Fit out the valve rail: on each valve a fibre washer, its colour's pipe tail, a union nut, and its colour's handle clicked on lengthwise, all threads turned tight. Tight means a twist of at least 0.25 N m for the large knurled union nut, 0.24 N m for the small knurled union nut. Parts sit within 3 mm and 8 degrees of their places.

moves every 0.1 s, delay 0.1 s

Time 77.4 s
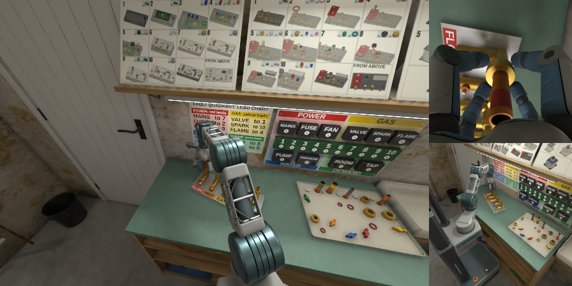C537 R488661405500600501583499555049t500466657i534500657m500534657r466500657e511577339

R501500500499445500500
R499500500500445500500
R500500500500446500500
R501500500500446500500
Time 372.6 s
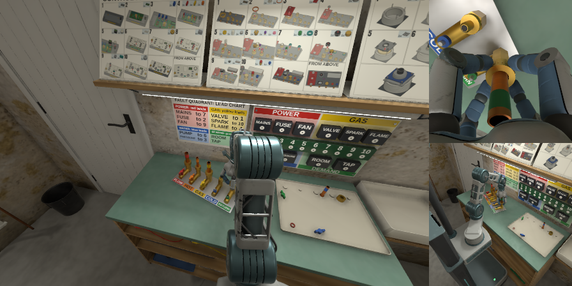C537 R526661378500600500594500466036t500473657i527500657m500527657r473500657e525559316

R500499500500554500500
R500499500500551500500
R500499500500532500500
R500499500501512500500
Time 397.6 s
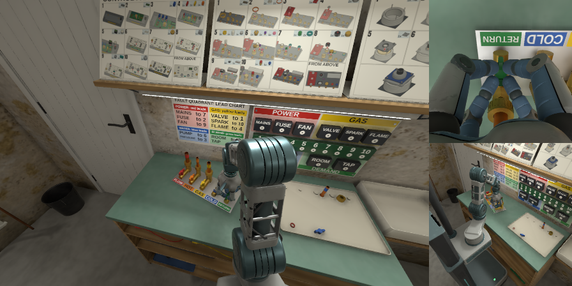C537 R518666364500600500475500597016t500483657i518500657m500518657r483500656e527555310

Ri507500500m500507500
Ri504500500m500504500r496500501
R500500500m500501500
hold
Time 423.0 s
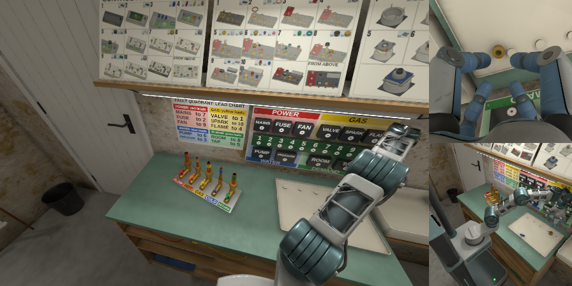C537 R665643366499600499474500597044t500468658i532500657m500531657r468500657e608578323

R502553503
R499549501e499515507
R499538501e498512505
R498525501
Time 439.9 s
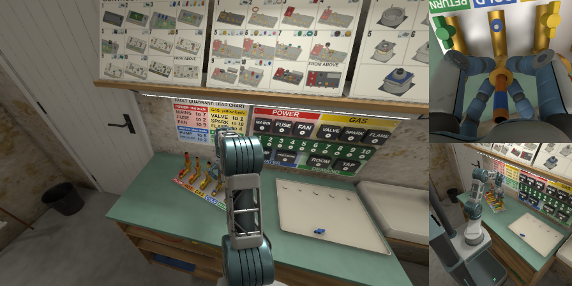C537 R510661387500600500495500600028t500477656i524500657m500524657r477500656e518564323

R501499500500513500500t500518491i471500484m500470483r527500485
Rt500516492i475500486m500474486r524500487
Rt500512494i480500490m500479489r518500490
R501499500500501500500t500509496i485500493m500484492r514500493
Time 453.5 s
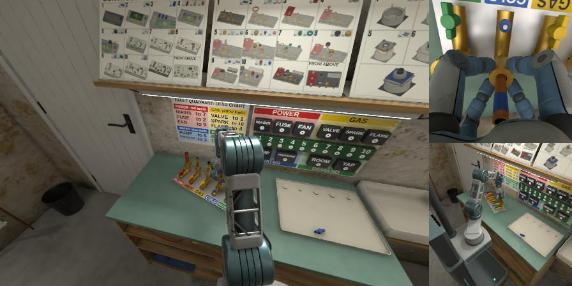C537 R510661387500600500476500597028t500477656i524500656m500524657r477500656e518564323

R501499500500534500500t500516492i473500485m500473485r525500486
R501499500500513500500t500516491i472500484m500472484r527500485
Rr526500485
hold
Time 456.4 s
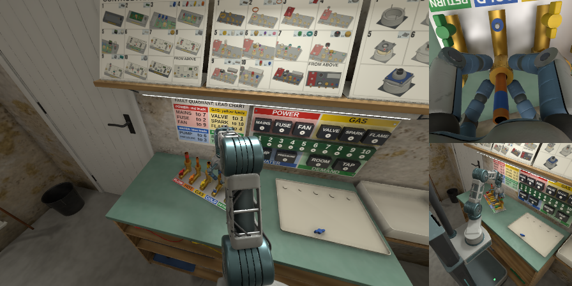C537 R510662387500600500474500597038t500472656i529500657m500529657r472500657e517564323

R499500500500462500500i495500500r503500501
R500500500500481500500t500504500
R500500500500497500500t500504500i499500500m500501500r504500500
R501500500500509500500t500502499i495500498m500496498r504500498
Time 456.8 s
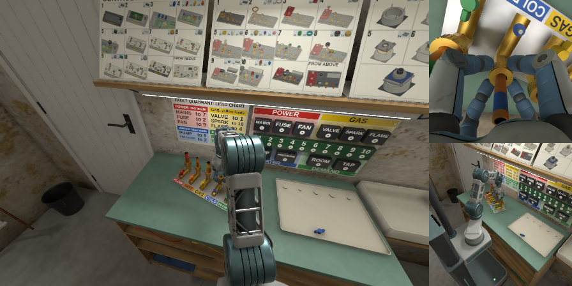C537 R510661387500600500433500575033t500475657i526500658m500526657r474500658e518564323

R501500500500529500500t500507497i486500494m500486494r512500494
R500500500500546500500t500510495i480500490m500480491r517500491
R500499500500555500500t500511495i477500489m500478490r518500491
R500499500500554500500t500509496i482500492m500483492r515500493
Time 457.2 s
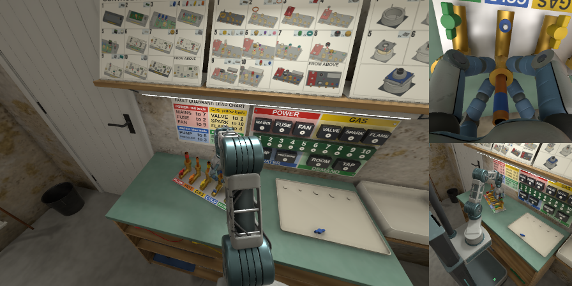C537 R510662387500600500475500597028t500477656i524500657m500524657r477500656e518564323

R501499500500538500500t500503499i494500498m500495498r505500498
R501499500500519500500t500498500i502500500m500502500r499500500
R501499500500503500500t500496500i504500500m500504500r496500500
R501499500500491500500t500496500i504500500m500504500r496500500
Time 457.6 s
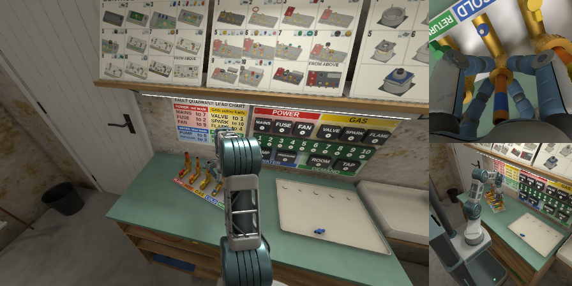C537 R510661387500600500522500598032t500475656i526500658m500526657r476500656e517565323

R500500500500472500500
R500500500500454500500m500501500e501500500
R500500500500445500500t500498501i501500500m500501501r498500501
R499500500500446500500t500502501i495500500m500497501r502500501
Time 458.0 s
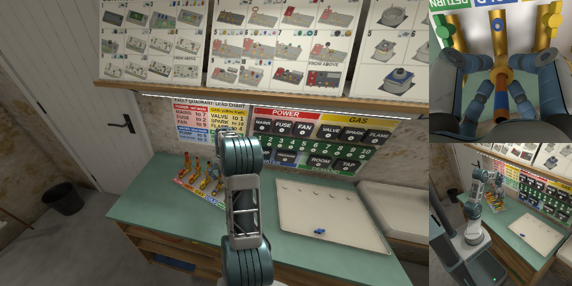C537 R510661387500600500474500597038t500472656i529500657m500529657r473500656e517564323

R500500500500462500500t500503501
R501500500500481500500t500504500i495500500m500495500r504500500
R500500499500497500500t500502500i499500500m500498500r502500500
R500500500500509500500t500504498i492500496m500492496r507500497
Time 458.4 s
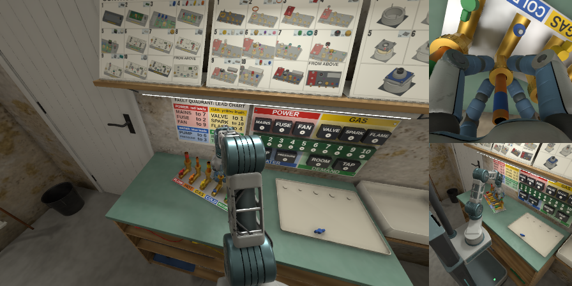C537 R510661387500600500433500575032t500475657i525500658m500526658r475500657e519564323

R501500500500529500500t500510495i482500491m500482491r516500492
R501500500500547500500t500512494i480500490m500480490r519500491
R501499500500555500500t500512494i478500489m500479489r520500490
R501499500500554500500t500510496i482500492m500483492r516500492
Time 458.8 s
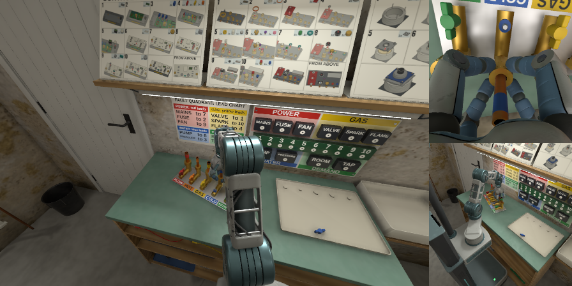C537 R510661387500600500476500597028t500477656i523500657m500524656r477500656e518564323

R501499500500538500500t500503499i494500498m500494498r505500498
R501499500500519500500t500499500i501500500m500501500r498500500
R501499500500503500500t500497500i503500500m500504500r496500500
R501499500500491500500t500496500i503500500
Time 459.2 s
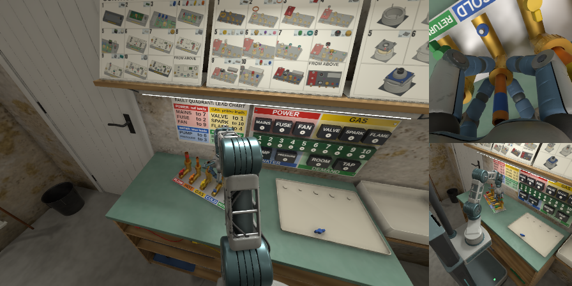C537 R510661387500600500521500598030t500476656i525500657m500525657r476500656e517565323

R500500500500472500500
R500500500500454500500t500499500e500499500
R500500500500445500500
R500500499500446500500t500502501i496500500m500497501r502500501
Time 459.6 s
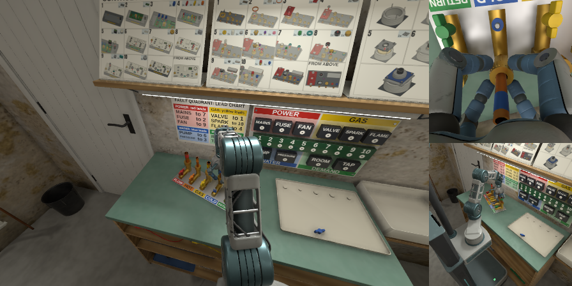C537 R510661387500600500474500597036t500473656i528500657m500528657r473500656e517564323

R500500500500462500500
R500500500500481500500t500503501i496500500m500497501
R500500500500497500500t500503501i501500500m500502500r503500501
R501500500500509500500t500504499i492500497m500492497r506500498
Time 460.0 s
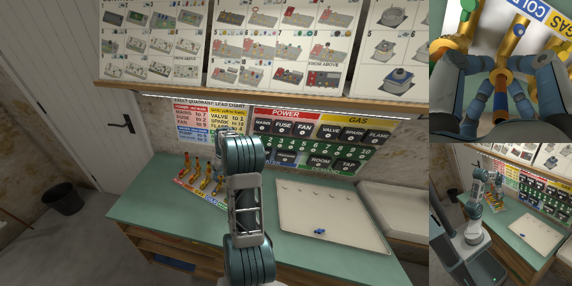C537 R510662387500600500434500575032t500475657i525500658m500526658r474500657e518564323

R500500500500528500500t500509495i483500492m500483492r515500493
R499500500500546500500t500510494i479500490m500479490r517500491
R500499500500555500500
R500499500500553500500t500512494i477500488m500477488r520500489
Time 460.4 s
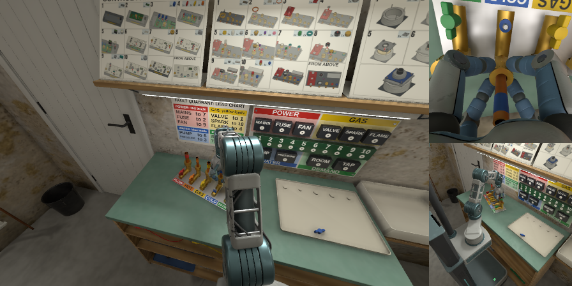C537 R510662387500600500476500597028t500477656i524500657m500525657r477500657e518564323

R500499500500534500500t500515492i472500484m500472485r525500486
R501499500500513500500t500516492i470500483m500471484r526500485
Rt500514493i473500485m500474486r523500487
Rt500510495i479500489m500480490r518500491
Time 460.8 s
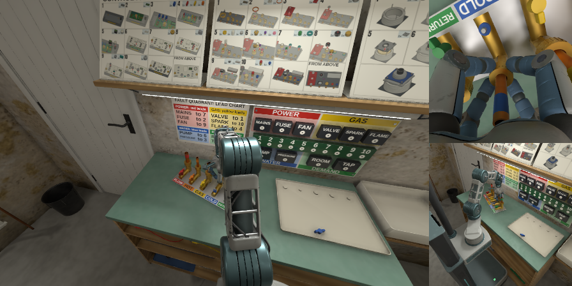C537 R510662387500600500516500599028t500478656i524500657m500524657r477500656e517565323

R500498500500501500500t500508496i483500492m500483492r515500493
R500498500500504500500t500503499i494500498m500494498r505500498
R500499500500506500500t500499500i501500500m500501500r499500500
R500499500500501500500t500497500i503500500m500503500r497500500
R500499500500492500500t500497500i503500500m500503500r497500500
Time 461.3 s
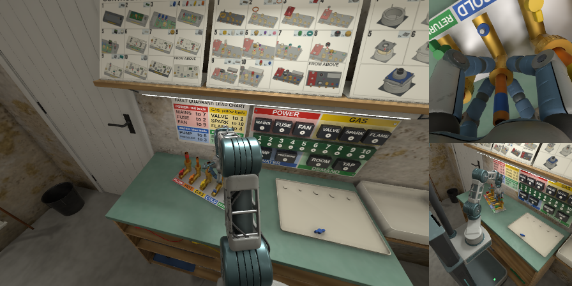C537 R510662387500600500521500598030t500476656i525500657m500525657r476500657e517565323

R501499500500472500500
R501500500500454500500t500498500i502500500r498500500e501500501
R500501500500445500500t500498500i502500500m500502500r497500500
R499500500500446500500t500502501i495500500m500496500r503500501
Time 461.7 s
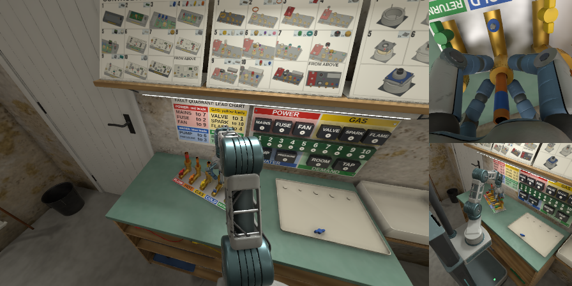C537 R510661387500600500484500599036t500473656i528500657m500528657r473500657e517564323

R500500500500462500500t500502501i495500500
R501500500500481500500t500503501
R500500499500497500500t500499500i498500499m500499499r501500499
R500500499500509500500t500506497i488500495m500489495r511500495
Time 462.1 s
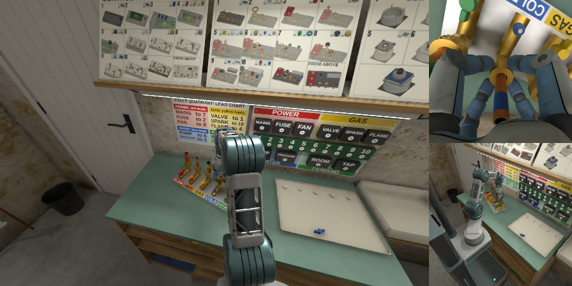C537 R510662387500600500434500575033t500474657i526500658m500526658r475500658e518564323

R500500500499528500500t500512494i480500490m500481490r519500490
R500500500499546500500t500511495i481500491m500482491r518500491
R501499500500555500500t500511495i479500489m500480490r520500489
R501499500501554500500t500509496i483500492m500484493r517500492
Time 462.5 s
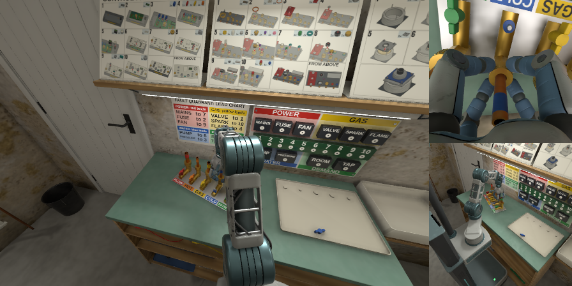C537 R510662387500600499466500594028t500477656i524500657m500524656r477500656e518564323

R501499500500538500500t500503499i494500498m500494498r506500498
R501499500500519500500t500499500i501500500m500501500r499500500
R501499500500504500500t500497500i503500500m500503500r496500500
R501499500500492500500t500497500i503500500m500503500
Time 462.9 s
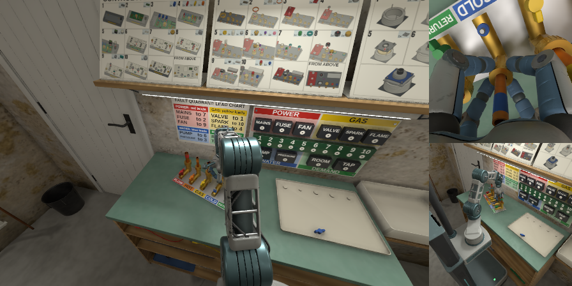C537 R510662387500600500521500598030t500476656i525500657m500525657r476500657e517565323

R500500500500471500500
R500500500500453500500e500500500
R500500500500445500500i501500500r498500500
R499500499500447500500t500502501i495500500m500497501r503500501
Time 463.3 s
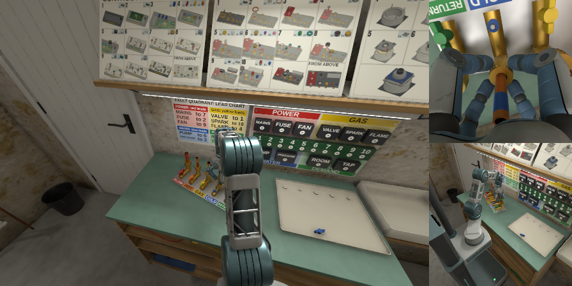C537 R510662387500600500484500599036t500473656i528500657m500527657r473500657e517564323

R501500500500462500500i495500500r503500501
R501500500500481500500t500502501m500497501
R500500500500497500500t500499500i499500499m500499499r501500499
R500500500500509500500t500504498i491500496m500491496r508500496
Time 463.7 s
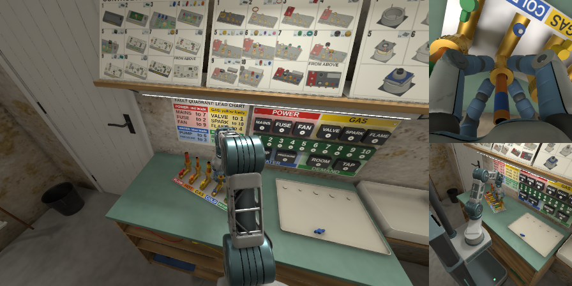C537 R510662387500600500434500575032t500475657i526500658m500526658r475500658e518564323

R500500500500528500500t500511495i481500491m500482491r517500492
R500499500500546500500t500517492i472500485m500472485r526500486
R501499500500555500500
R501499500500554500500t500512494i479500489m500479489r520500489
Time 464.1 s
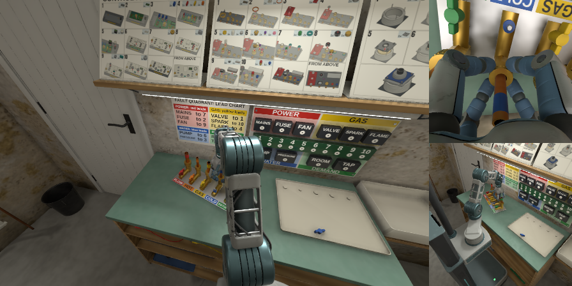C537 R510662387500600500456500590028t500477656i524500657m500524657r477500656e518564323

R501499500500538500500t500504498i493500497m500493497r507500497
R501499500500519500500t500499500i501500500m500502500r498500500
R501499500500504500500t500496500i503500500m500504500r496500500
R501499500500492500500t500496500i504500500m500504500r496500500
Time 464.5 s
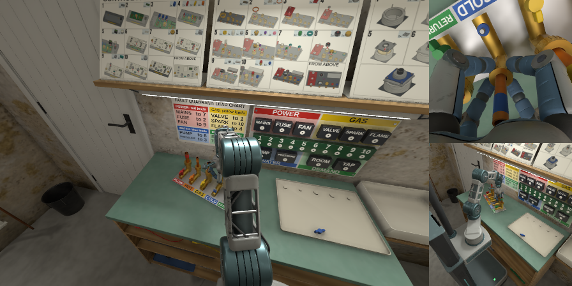C537 R510662387500600500521500598029t500477656i524500657m500525657r476500656e517565323

R500499500500472500500
R500500500500453500500t500499500
R500500500500444500500t500499500i502500500r499500500e501499500
R500500500500446500500t500502501i496500500m500497500r502500501
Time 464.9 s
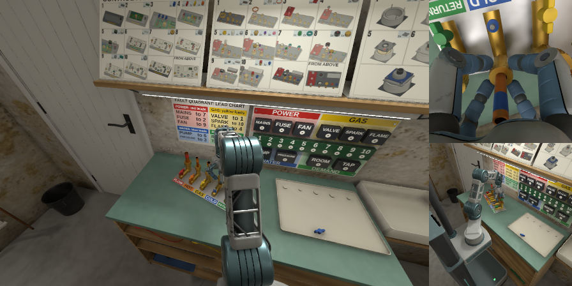C537 R510662387500600500484500599037t500473656i528500657m500528657r473500656e518564323

R499500499500463500500
R500500500500481500500t500502501m500497501r503500501
R501500500500497500500t500503501i496500501m500500501r504500501
R500500500500509500500t500503498i493500497m500494497r506500497
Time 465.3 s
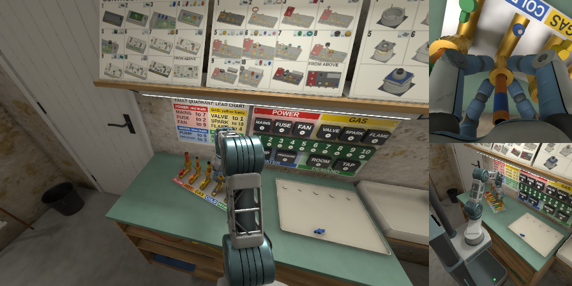C537 R510662387500600500434500575033t500474657i526500657m500527657r474500657e518564323

R500500500500528500500t500509495i483500492m500484492r516500492
R500500500500546500500t500511494i480500489m500480490r519500489
R501499500500555500500t500511495i479500489m500480491r520500490
R501499500500554500500t500509496i483500492m500484493r516500492
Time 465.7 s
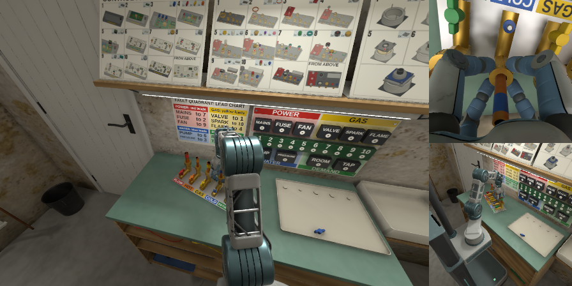C537 R510662387500600500466500594029t500477656i524500657m500524656r477500657e517564323

R501499500500538500500t500503499i494500498m500495498r505500498
R501499500500519500500t500499500i501500500m500502500r499500500
R501499500500504500500t500497500i503500500m500504500r497500500
R501499500500492500500t500497500i503500500r497500500
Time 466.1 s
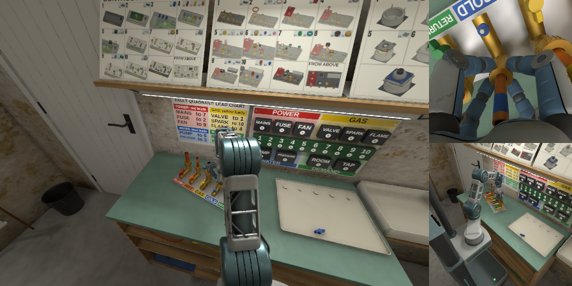C537 R510662387500600500521500598030t500476656i525500657m500525657r476500657e517565323

R500500500500472500500
R500500500500453500500
R500500500500444500500i502500500r498500500e501499500
R500500500500447500500t500502502i495500500m500497501r503500501
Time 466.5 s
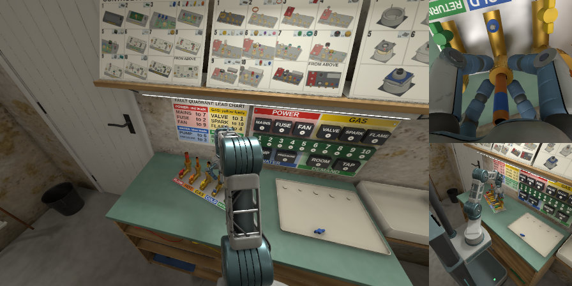C537 R510662387500600500484500599036t500473656i528500657m500528656r473500657e518564323

R499500499500463500500i495500500
R500500500500481500500t500503501
R501500500500496500500t500501500i499500500r501500500
R500500500500508500500t500507497i488500495m500490496r511500495
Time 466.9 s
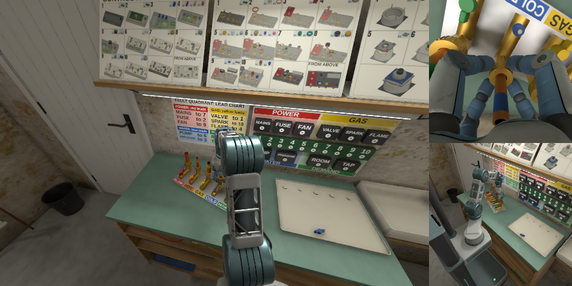C537 R510662387500600500434500575033t500475658i526500658m500526658r475500658e518564323

R500500500500529500500t500513493i479500489m500480490r520500489
R500500500500547500500t500513494i478500489m500479490r521500490
R500499500500555500500t500509496i482500492m500484493r516500493
R501499500500553500500t500512494i478500489m500480490r521500490
